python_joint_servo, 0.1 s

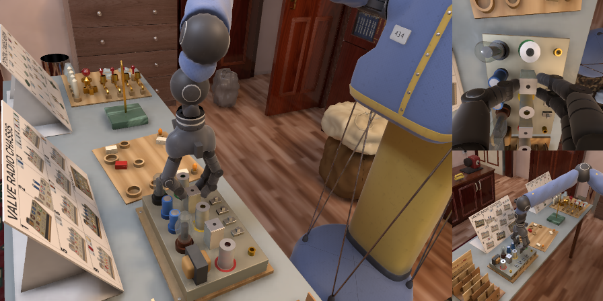R joints 104 12 -116 84 -68 18 -17, 831 30 112, -4 1 -100, -100 1 4, 26, tips 0 -24 176, 15 25 178, -15 25 178. Torso joints 690. Base. Camera 1089 617 651, -42 -72 -55, -89 46 8
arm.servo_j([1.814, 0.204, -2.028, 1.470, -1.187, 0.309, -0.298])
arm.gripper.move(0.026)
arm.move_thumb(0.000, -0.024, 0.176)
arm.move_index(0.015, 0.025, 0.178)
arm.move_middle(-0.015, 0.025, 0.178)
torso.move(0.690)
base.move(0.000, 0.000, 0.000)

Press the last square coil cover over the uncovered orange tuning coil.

arm.servo_j([1.816, 0.204, -2.027, 1.470, -1.187, 0.311, -0.298])
arm.gripper.move(0.027)
arm.move_thumb(0.000, -0.025, 0.176)
arm.move_index(0.015, 0.026, 0.178)
arm.move_middle(-0.015, 0.026, 0.178)
